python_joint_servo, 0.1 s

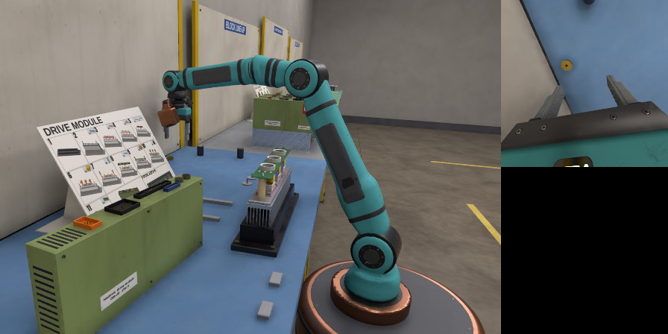R joints 19 24 75 0 81 -105, 852 -278 111, 0 1 -100, -100 8 0, 80. Camera 297 1130 433, 16 -95 -28, -98 -18 4
arm.servo_j([0.340, 0.426, 1.305, 0.006, 1.407, -1.829])
arm.gripper.move(0.080)

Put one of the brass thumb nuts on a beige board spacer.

arm.servo_j([0.356, 0.486, 1.285, 0.002, 1.361, -1.844])
